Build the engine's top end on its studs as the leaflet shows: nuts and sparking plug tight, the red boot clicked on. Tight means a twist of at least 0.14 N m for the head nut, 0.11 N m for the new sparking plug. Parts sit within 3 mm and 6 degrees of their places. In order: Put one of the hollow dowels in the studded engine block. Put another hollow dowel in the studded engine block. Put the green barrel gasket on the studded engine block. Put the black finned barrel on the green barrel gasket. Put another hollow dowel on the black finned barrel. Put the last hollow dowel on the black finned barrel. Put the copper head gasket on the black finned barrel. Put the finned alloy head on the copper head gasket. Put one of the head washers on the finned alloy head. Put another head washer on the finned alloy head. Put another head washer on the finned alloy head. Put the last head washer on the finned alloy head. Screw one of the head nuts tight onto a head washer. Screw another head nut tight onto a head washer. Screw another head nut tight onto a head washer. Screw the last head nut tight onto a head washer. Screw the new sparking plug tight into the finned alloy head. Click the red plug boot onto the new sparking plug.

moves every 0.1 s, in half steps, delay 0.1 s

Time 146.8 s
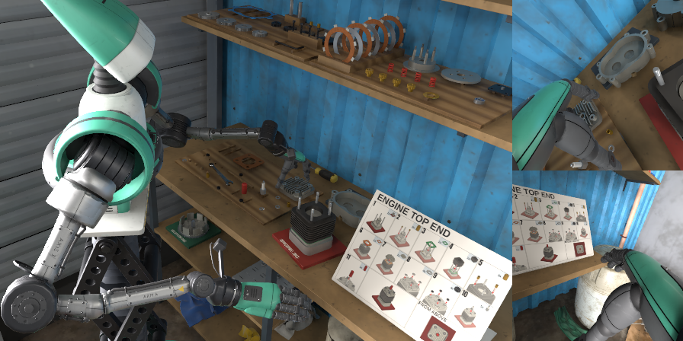C532 R524720456547581536588460474096t515479618i521615619m504616620r488616616l472611597e402681413 L539720592501600500416501446096t515513623i524398626m506393625r490460566l479461560e439688610

hold
E503500
E520498
E550496
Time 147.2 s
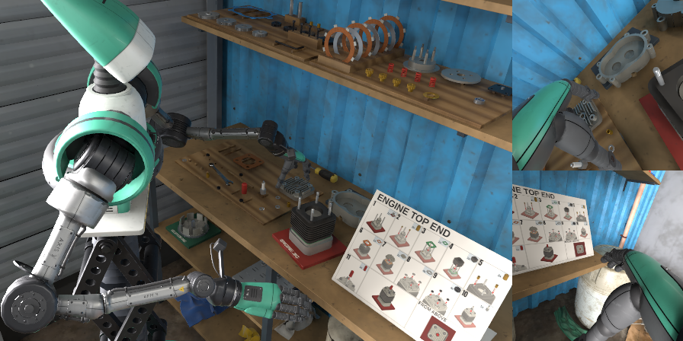C532 R525720456547581536588460474096t515479618i521615619m504616620r488616616l472611597e402681413 L539720592501600500416501446096t515513623i524398626m506393625r490460566l479461560e439688610

E585494
E611493
E622493
E614493
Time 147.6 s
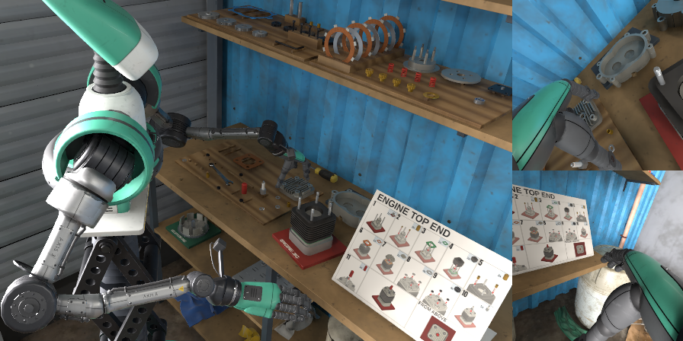C532 R524720456547581536588460474096t515479618i521615619m504616620r488616616l472611597e402681413 L539720592501600500416501446096t515513623i524398626m506393625r490460566l479461560e439688610

E588494
E553496
hold
hold
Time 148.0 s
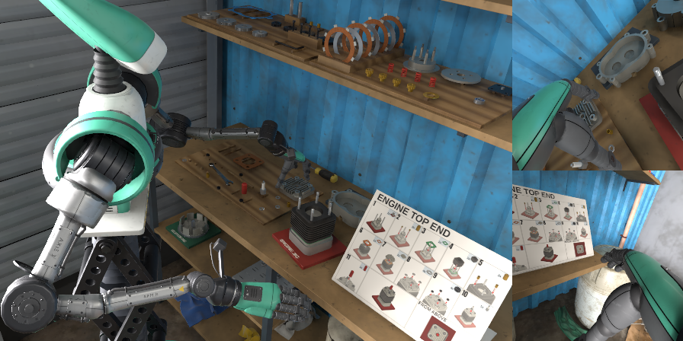C532 R524720456547581536588460474096t515479618i521615619m504616620r488616616l472611597e402681413 L539720592501600500416501446096t515513623i524398626m506393625r490460566l479461560e439688610

hold
hold
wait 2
L500488500t500496501i500501500m500504500
L500472503t500491502i500507500m500510500
